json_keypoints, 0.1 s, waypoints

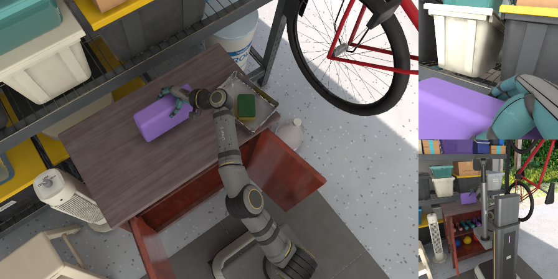R 714 46 839, 21 64 -74, 96 2 29, 56, tips 12 -2 105, 17 68 106, 3 64 106. Camera 201 224 1863, 30 -21 -93, -57 -82 0
{"arm": {"points": [689.2, -30.6, 927.8, 677.8, 45.6, 828.3, 750.4, 47.3, 850.2], "thumb": [12.3, -2.5, 104.5], "index": [17.3, 67.7, 105.6], "middle": [3.3, 64.3, 106.1]}}

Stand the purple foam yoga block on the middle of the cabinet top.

{"arm": {"points": [690.3, -30.9, 919.5, 687.2, 45.5, 822.2, 745.0, 46.6, 840.1], "thumb": [13.4, 11.9, 105.5], "index": [17.3, 63.0, 105.4], "middle": [3.4, 57.0, 104.4]}}
